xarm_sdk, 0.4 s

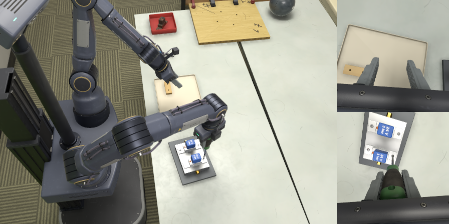R 521 -135 192, 0 0 -100, 87 48 0, 32. L 458 207 166, 54 1 -84, 14 -99 8, 51. Base. Camera 301 -703 1220, 7 57 -82, 99 -13 0
right.set_servo_cartesian([521.1, -135.3, 192.2, -179.9, 0.2, 119.0])
right.set_gripper_position(244)
left.set_servo_cartesian([457.6, 206.6, 165.9, 174.8, -32.4, 10.6])
left.set_gripper_position(391)
base.move(0.0, 0.0, 0.0)

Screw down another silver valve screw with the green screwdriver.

right.set_servo_cartesian([521.8, -135.8, 188.5, -179.8, 0.3, 66.9])
right.set_gripper_position(7)
left.set_servo_cartesian([457.7, 206.6, 165.8, 174.7, -32.4, 10.6])
base.move(0.0, 0.1, 0.0)
